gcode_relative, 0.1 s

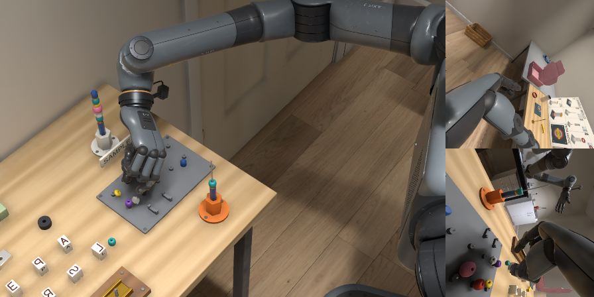R 614 50 76, 24 60 -76, -81 56 19, 11, tips 17 27 124, 25 66 125, 6 44 75, -13 40 67. L 246 505 343, 95 -18 -27, -7 -92 39, 96, tips 17 13 122, 29 -106 123, 6 -107 125, -18 -107 121. Base. Camera 227 724 1099, 19 -60 -77, -95 -30 0

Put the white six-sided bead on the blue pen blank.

T1 G91 G1 X0.3 Y-0.1 Z-7.4 A-0.2 B0.0 C-0.2 S10.8
